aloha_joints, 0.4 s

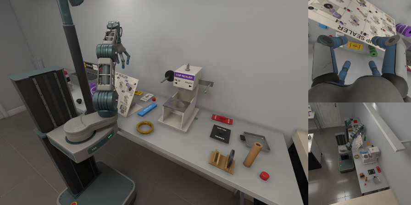R joints -66 -55 24 49 -7 102 -25, -90 519 339, -3 10 -99, -88 47 7, 95, tips 0 -57 158, 57 0 157, 0 57 157, -56 0 157. Torso joints 592. Base. Camera 696 -285 647, -43 74 -52, 86 51 2
[-1.148, -0.952, 0.416, 0.853, -0.123, 1.775, -0.428, 0.59, 0.000, -0.057, 0.158, 0.057, 0.000, 0.157, 0.000, 0.057, 0.157, -0.056, 0.000, 0.157, 0.592, 0.000, 0.000, 0.000]

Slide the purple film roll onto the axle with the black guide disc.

[-1.147, -0.952, 0.415, 0.853, -0.124, 1.775, -0.428, 0.59, 0.000, -0.057, 0.158, 0.058, 0.000, 0.157, 0.000, 0.057, 0.157, -0.057, 0.000, 0.157, 0.592, -0.117, 0.000, 0.006]
